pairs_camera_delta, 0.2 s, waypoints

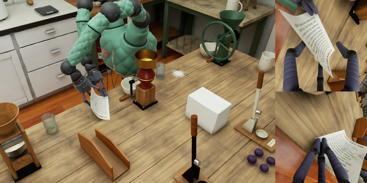R -200 19 1493, 49 87 -8, 41 -30 -86, 6. L -243 41 1371, 45 66 60, 88 -43 -19, 87. Camera 958, 0 -78 -62

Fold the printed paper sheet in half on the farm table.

R: position x=+1 y=+2 z=+5 rotation rx=+0.6 ry=-0.1 rz=+0.1 grip=+2 | L: position x=+25 y=-7 z=-2 rotation rx=+0.1 ry=-0.6 rz=+0.8
